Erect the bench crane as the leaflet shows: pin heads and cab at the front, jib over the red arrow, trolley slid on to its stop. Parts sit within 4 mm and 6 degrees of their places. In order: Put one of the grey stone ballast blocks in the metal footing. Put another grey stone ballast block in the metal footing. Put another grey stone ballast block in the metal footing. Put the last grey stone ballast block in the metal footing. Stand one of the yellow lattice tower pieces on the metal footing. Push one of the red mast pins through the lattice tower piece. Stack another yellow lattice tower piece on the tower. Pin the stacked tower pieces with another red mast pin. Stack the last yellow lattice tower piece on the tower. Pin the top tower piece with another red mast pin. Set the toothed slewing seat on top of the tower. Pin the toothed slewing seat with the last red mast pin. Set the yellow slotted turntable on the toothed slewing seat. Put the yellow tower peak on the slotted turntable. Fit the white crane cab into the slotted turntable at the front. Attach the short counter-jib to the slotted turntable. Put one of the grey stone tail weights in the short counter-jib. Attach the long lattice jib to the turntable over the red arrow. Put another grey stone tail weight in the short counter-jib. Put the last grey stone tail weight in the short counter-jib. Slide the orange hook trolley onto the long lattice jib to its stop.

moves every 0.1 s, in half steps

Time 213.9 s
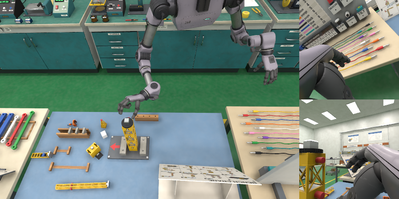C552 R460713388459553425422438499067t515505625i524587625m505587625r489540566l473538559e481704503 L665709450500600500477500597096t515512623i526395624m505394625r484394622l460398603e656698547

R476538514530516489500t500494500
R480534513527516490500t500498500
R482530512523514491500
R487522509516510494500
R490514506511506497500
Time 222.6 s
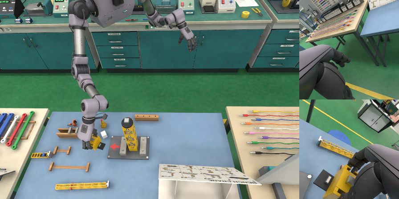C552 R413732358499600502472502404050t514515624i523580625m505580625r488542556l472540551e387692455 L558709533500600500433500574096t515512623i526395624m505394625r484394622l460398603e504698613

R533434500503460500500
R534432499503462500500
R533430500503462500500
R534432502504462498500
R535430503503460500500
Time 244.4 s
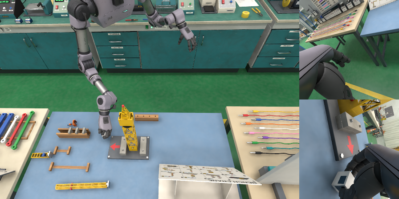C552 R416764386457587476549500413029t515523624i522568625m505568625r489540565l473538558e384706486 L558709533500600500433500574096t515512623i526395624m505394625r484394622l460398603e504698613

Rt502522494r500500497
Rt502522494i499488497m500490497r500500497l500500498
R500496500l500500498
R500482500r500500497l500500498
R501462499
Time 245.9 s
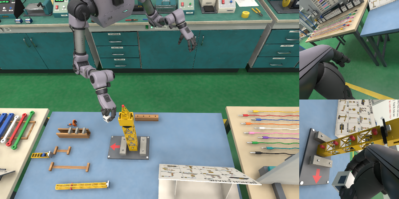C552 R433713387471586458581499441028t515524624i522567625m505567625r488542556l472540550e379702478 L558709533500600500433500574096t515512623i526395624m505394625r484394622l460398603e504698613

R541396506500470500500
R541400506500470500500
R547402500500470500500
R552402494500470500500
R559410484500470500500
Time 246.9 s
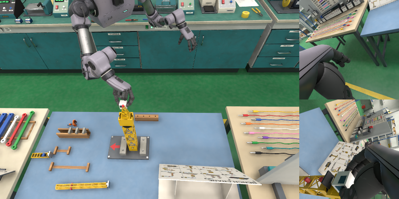C552 R463674377496586450600500492028t515524624i522567625m505567625r488542556l472540550e406687449 L558709533500600500433500574096t515512623i526395624m505394625r484394622l460398603e503699613

R523530467501486501500
R508532486
R501522499
R500510500
R499504499500500500500t503523494r500501500
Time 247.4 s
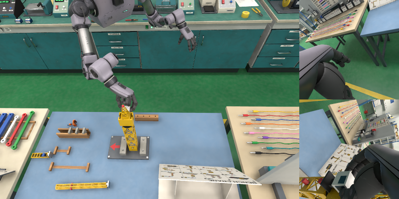C552 R466679374498586450600500496028t515524624i522567625m505567625r488542556l472540550e408686449 L558709533500600500433500574096t515512623i526395624m505394625r484394622l460398603e503698613

hold
hold
hold
R500504500
R500508500
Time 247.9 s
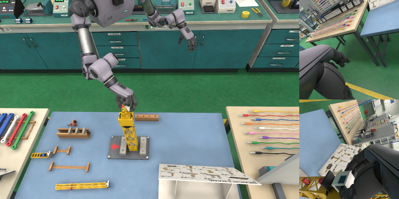C552 R465680374498586450600500496028t515524624i522567625m505568625r488543556l472540550e407686449 L558709533500600500433500574096t515512623i526395624m505394625r484394622l460398603e504698613

R500508500501500499500
R500508500
R499508501
R500510503
R501510501
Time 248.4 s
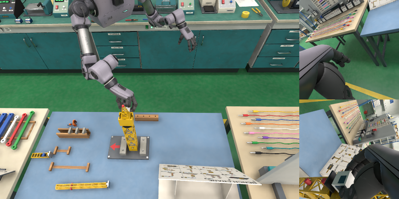C552 R465682375498587450600499496028t515524624i522567625m505568625r488543556l472540550e406687450 L558709533500600500433500574096t515512623i526395624m505394625r484394622l460398603e504698613

R501510499
R500510500
R500510500
R500510500
R500510500
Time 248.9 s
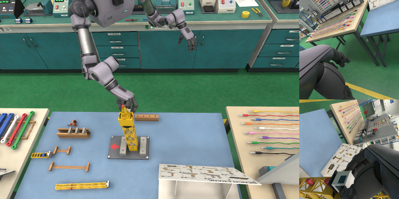C552 R465685374498587450600500496028t515524624i522567625m505568625r488543556l472540550e406688451 L558709533500600500433500574096t515512623i526395624m505394625r484394622l460398603e504698613

R500510500
R500508500
R500506500
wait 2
Rt502512498i500494499m500495499
R500504500t501500500i500499500m500499500
Rt500499500i500501500m500501500
hold
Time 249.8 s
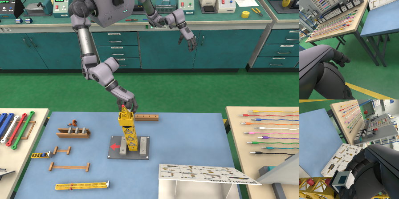C552 R466686374498587450600499496032t515522624i522569626m505569625r488543556l472540550e405689451 L558709533500600500433500574096t515512623i526395624m505394625r484394622l460398603e503698613

Rt500500499i500501500m500501500
R499498501i500501500m500501500
R499482501t500496500i501505500m500506500
R499462504t500498501i500504500m500503500r500499503l500499503
R494448519500492506500t500496501i500505500m500504500r500498504l500499504
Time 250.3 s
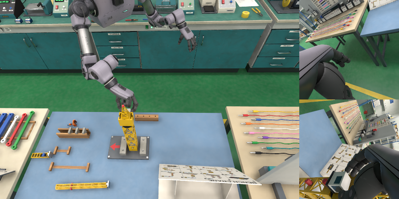C552 R465681375498587450600500496039t515519624i523573626m505573625r488543557l472539552e406688450 L558709533500600500433500574096t515512623i526395624m505394625r484394622l460398603e504698613

R483452536500482508500t500499500r500499505l501498505
R465480549502474513500r500499505l500499505
R449514554503470517500r500499505l500499504
R441540549505468521500r500499504l500500503
R441554540506468522500r500499503
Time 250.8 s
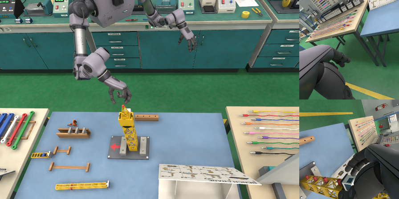C552 R454682387498587451597514520042t515518624i523576626m505575625r489541565l473538559e393687448 L558709533500600500433500574096t515512623i526395624m505394625r484394622l460398603e504698613

R439560530506468522500l500500501
R434564523506468522500
R434564521506468522500
R433564519506468522500
R434562521506470520500
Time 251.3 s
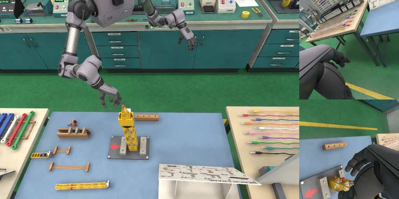C552 R438698394494589454583530547042t515518624i523576626m505575625r489540566l473538559e371683449 L558709533500600500433500574096t515512623i526395624m505394625r484394622l460398603e504698613

R433562519506470520500
R430564522505468521500
R431562521505468521500
R438554519505472518500
R445546517505476515500
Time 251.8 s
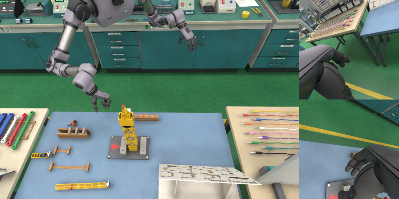C552 R421713399491589456561540568042t515518624i523576626m505575625r489540566l473538559e356678453 L558709533500600500433500574096t515512623i526395624m505394625r484394622l460398603e504698613

R458536513505482513500
R472524509503488508500
R486512503502494504500
hold
hold
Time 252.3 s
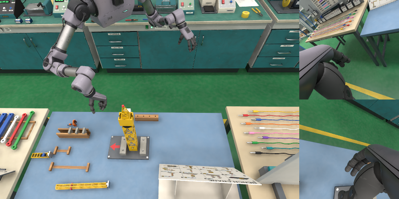C552 R416717401489589456554542573042t515518624i523576626m505575625r489540566l473538559e352676455 L558709533500600500433500574096t515512623i526395624m505394625r484394622l460398603e504698613

hold
hold
B504497498
B511491494
B520483490
B528476486
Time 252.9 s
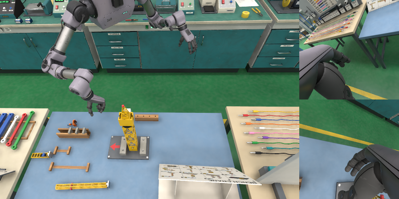C552 R413718394489589457555542572042t515518624i523576626m505575625r489540566l473538559e350676451 L558709524500600500434500575096t515512623i526395624m505394625r484394622l460398603e505698607

B535469482
B540464478
B545460476
B549457474
B552454473
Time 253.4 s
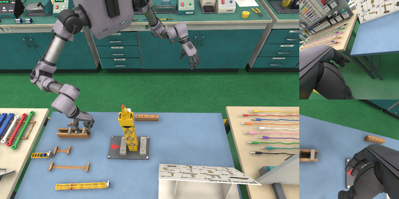C552 R400717366485589458561542567042t515518624i523576626m505575625r489540566l473538559e343676429 L555709483500600500441500581096t515512623i526395624m505394625r484394622l460398603e509698572

B553453472
B554453472
B552454472
B549457474
B546459475
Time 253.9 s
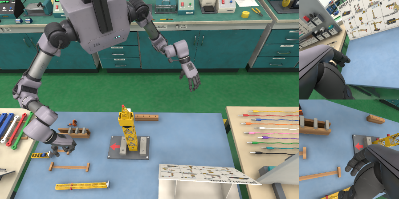C552 R382717334481589460567542561042t515518624i523576626m505575625r489540566l473538559e331676402 L548709436500600500449500586096t515512623i526395624m505394625r484394622l460398603e510699528

B541464478
B535469481
B528476486
R502502505 B519483490
B512490494
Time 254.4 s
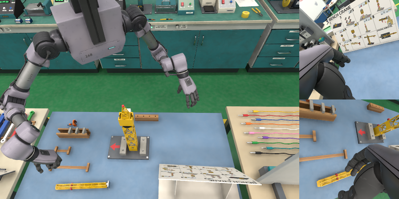C552 R370717317479589461571542557042t515518624i523576626m505575625r489540566l473538559e322676386 L541709409500600500454500589096t515512623i526395624m505394625r484394622l460398603e509699501

hold
hold
hold
hold
hold
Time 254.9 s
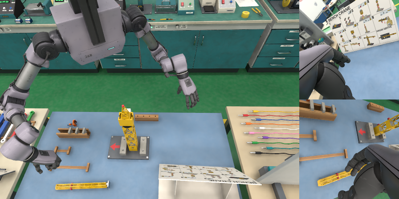C552 R370717317479589461571542557042t515518624i523576626m505575625r489540566l473538559e322676385 L541709409500600500454500589096t515512623i526395624m505394625r484394622l460398603e509698500

hold
hold
R497510505504494502500
R492522511507488504500
R483536523512482504500
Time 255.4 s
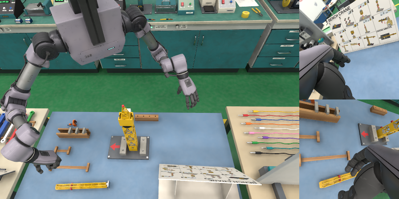C552 R369720318479590462567541562042t515518624i523576626m505575625r489540566l473538559e323678386 L541709409500600500454500589096t515512623i526395624m505394625r484394622l460398603e509698500

R475544530514476503500
R465550536519472503500
R461552538519470503500
R459552542520468501500
R456552544520468501500
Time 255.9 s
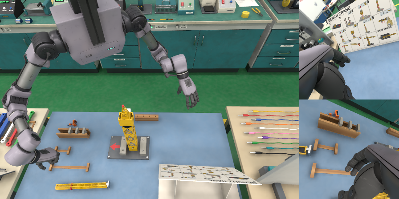C552 R360734329486595473547530583042t515518624i523576626m505575625r489540566l473538559e322679390 L541709409500600500454500589096t515512623i526395624m505394625r484394622l460398603e509698500

R451550544521468500500
R448550547522468498500
R445546548522470498500
R442544548521470495500
R435542549522468493500
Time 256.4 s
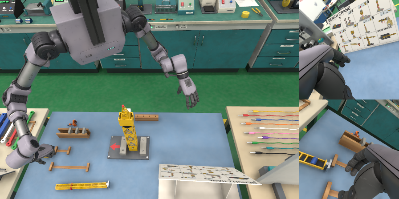C552 R346746342495599488522513597042t515518624i523576626m505575625r489540566l473538559e319679395 L541709409500600500454500589096t515512623i526395624m505394625r484394622l460398603e509698500

R431536549520468493500
R432532545516474491500
R438528539511480488500
R450524530507486490500
R465518520504490493500
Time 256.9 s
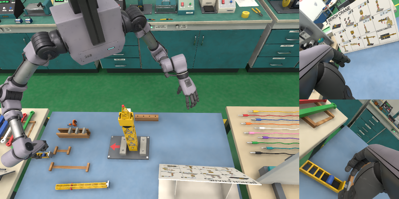C552 R331754352505600499503500600042t515518624i523576626m505575625r489540566l473538559e314675398 L541709409500600500454500589096t515512623i526395624m505394625r484394622l460398603e509698500

R484510509
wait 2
R500500500
R497502501
R488516501
R479532500
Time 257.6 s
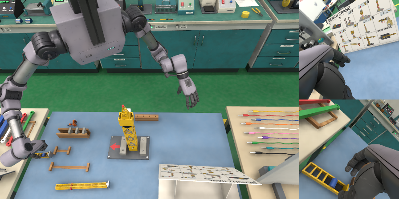C552 R329756353506600500501500600042t515518624i523576626m505575625r489540566l473538559e313675399 L541709409500600500454500589096t515512623i526395624m505394625r484394622l460398603e509698500

R479544500
R483546498t500501500i500497500m500498500
R491542500502500501500t500505500i499494500m500494500
R497534501t500508500i499491500m500491500
R500520500t500511500m500490500
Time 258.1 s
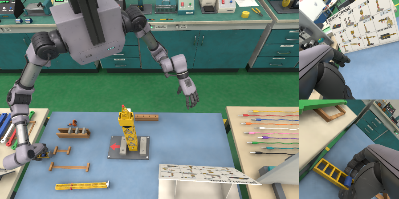C552 R325766353507600501502499600032t515523624i523570626m505569626r489540566l473538559e322684399 L541709409500600500454500589096t515512623i526395624m505394625r484394622l460398603e509699500

Rt500509500i499494500m500495500
Rt500499500i500498499m500499499
Rt502511497i499492498m500493497r500500499l500500499
Rt503525491i499486495m500487494r500500497l500500497
Rt504534486i499483494m500484493
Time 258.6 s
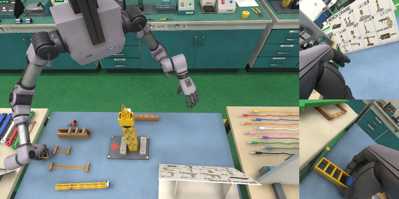C552 R325767353506600501502499600024t515526624i522565625m505565625r489540565l473538558e322684399 L541709409500600500454500589096t515512623i526395624m505394625r484394622l460398603e509698500

Rr500500497l500500498
Rt504533487i498482494m500483493r500500497l500500498
Rl500500498
Rr500500497l500500498
R500496500
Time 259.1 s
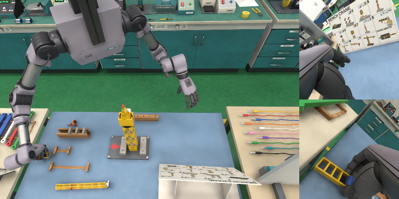C552 R325767353506600501502499600023t515527624i522565625m505565625r489540560l473538554e322684399 L541709409500600500454500589096t515512623i526395624m505394625r484394622l460398603e509698500

R501480498t504533486r500501497l500501498
R506460494499504502500
R525444479498514504500
R546436466499524506500r500501498l500501498
R568438455499532506500
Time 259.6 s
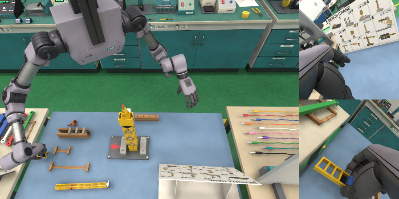C552 R330757349503600499510501599023t515528624i522565625m505565625r488541557l473539552e317678397 L541709409500600500454500589096t515512623i526395624m505394625r484394622l460398603e509698500

R577446450496536507500
R582456449494538506500
R583462451495538504500
R584462450494540503500
R582462449494540503500
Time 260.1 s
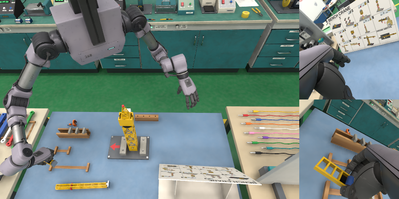C552 R350745336496600495543506590023t515528624i522565625m505565625r488542556l472540551e323681390 L541709409500600500454500589096t515512623i526395624m505394625r484394622l460398603e509699499

R577458450494538503500
R579454450494538503500
R578450449492540502500
R577452450494540503500
R574450451494538503500
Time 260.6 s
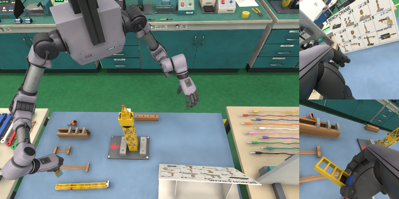C552 R370733323490599492571513570023t515528624i522565625m505565625r488542556l472540551e333684382 L541709409500600500454500589096t515512623i526395624m505394625r484394622l460398603e509699499

R577450453495538502500
R577450453493540501500
R575454454492538502500
R576452452492538502500
R577452453495538502500
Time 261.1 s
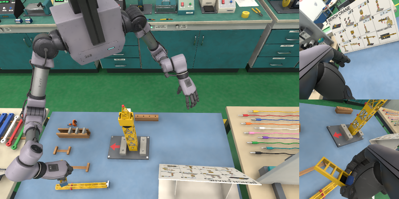C552 R389721311485598490589518541023t515528624i522565625m505565625r488542556l472540551e349688375 L541709409500600500454500589096t515512623i526395624m505394625r484394622l460398603e509699499

R577450453495540502500
R575452454492540502500
R574450456492538502500
R573450457492538502500
R576446457494538503500
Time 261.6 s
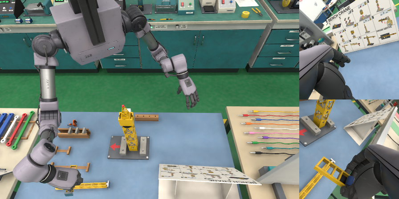C552 R408708299480598491598521507023t515528624i522565625m505565625r488542556l472540551e372688367 L541709409500600500454500589096t515512623i526395624m505394625r484394622l460398603e509699499

R576444459494540503500
R573440462494538506500
R574436465496540507500
R574432467498538508500
R574428472498538508500
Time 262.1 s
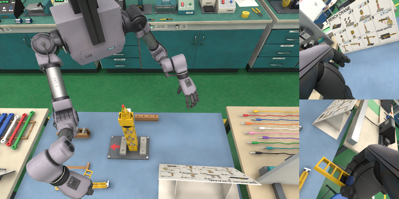C552 R427693289473596497593525472023t515528624i522565625m505565625r488542556l472540551e398679361 L541709409500600500454500589096t515512623i526395624m505394625r484394622l460398603e509699499

R574422476499536511500
R572420480501536512500
R569418485501536512500
R567414490502538513500
R563410497502538513500
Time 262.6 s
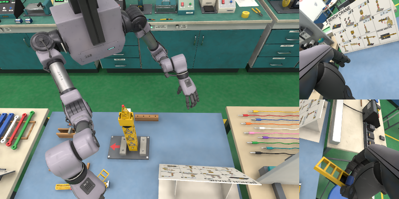C552 R444672285465593509576534444023t515528624i522565625m505565625r488542556l472540551e420658357 L541709409500600500454500589096t515512623i526395624m505394625r484394622l460398603e509699499

R557408504503536511500
R549414510503532511500
R539426512502528508500
R531444510501522507500
R522460505500516504500
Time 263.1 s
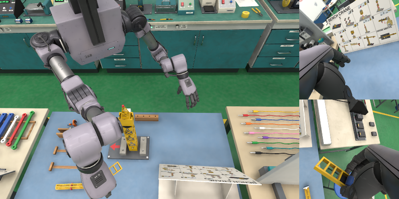C552 R456651287462590522554541427023t515528624i522565625m505565625r488542556l472540551e430635356 L541709409500600500454500589096t515512623i526395624m505394625r484394622l460398603e509699500

R510480503
hold
hold
hold
B499501500
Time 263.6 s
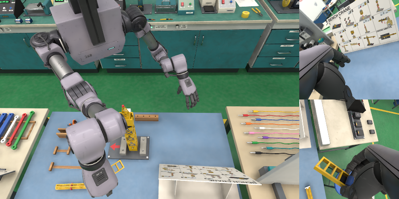C552 R458649287462589523551541425023t515528624i522565625m505565625r488542556l472540551e431632356 L541709409500600500454500589096t515512623i526395624m505394625r484394622l460398603e509698500

B496504500
R500500500502500501500 B489510500
B480517500
B472524500
B465530500
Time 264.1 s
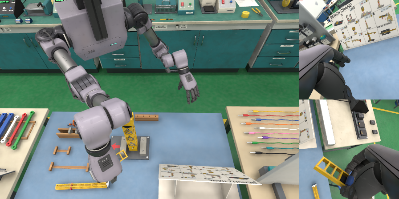C552 R460649299461589524551542425023t515528624i522565625m505565625r488542556l472540551e433631365 L544709420500600500454500589096t515512623i526395624m505394625r484394622l460398603e511699509

B458536500
B454540500
B449544500
B447545500
B445547500
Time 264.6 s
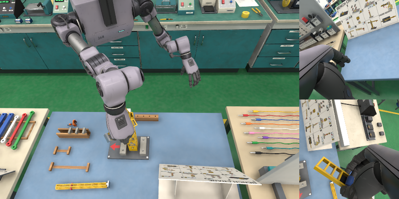C552 R468649331461589524551542425023t515528624i522565625m505565625r488542556l472540551e441631396 L551709452500600500454500589096t515512623i526395624m505394625r484394622l460398603e518699540

B446546500
B449544500
B452541500
B457538500
B461534500
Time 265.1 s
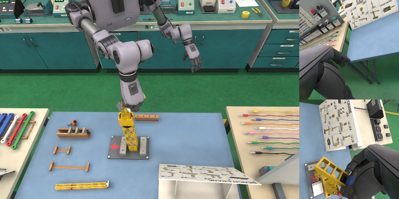C552 R475649364461589524551542425023t515528624i522565625m505565625r488542556l472540551e448631430 L559709485500600500454500589096t515512623i526395624m505394625r484394622l460398603e526698573

B467529500
B475521500
B483514499
B491507499
hold
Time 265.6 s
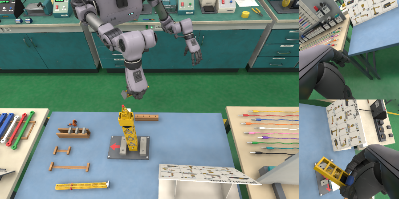C552 R478649376461589524551542425023t515528624i522565625m505565625r488542556l472540551e452631445 L562709498500600500454500589096t515512623i526395624m505394625r484394622l460398603e530698588

hold
R508496493496504498500 B500500500
R518496492493510496500
R525498491489518492500
R527504487485524490500
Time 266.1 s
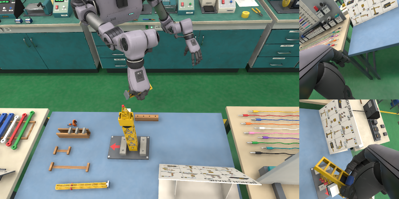C552 R482649374467592522545536418023t515528624i522565625m505565625r488542556l472540551e453630446 L562709497500600500454500589096t515512623i526395624m505394625r484394622l460398603e529698588

R525510484482528488500
R525516484482530486500
R521522482483532484500
R516526479482532486500
R506530476481530485500
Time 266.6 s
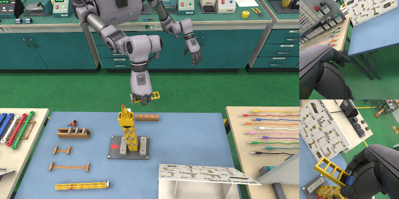C552 R487654369483598514524518405023t515528624i522565625m505565625r488542556l472540551e454637448 L562709497500600500454500589096t515512623i526395624m505394625r484394622l460398603e529698588

R499532477481530485500
R494534477483532484500
R493536478483532484500
R485548481486526488500
R481558485490520490500
